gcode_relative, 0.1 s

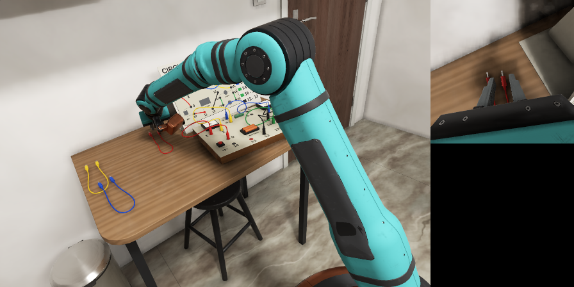R 862 495 803, 63 12 -77, 19 -98 0, 30. Base. Camera -186 347 1298, 85 -7 -52, -17 -97 -15

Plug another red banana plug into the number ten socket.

G91 G1 X0.0 Y0.1 Z-7.0 A0.0 B0.0 C-0.5 S22.6
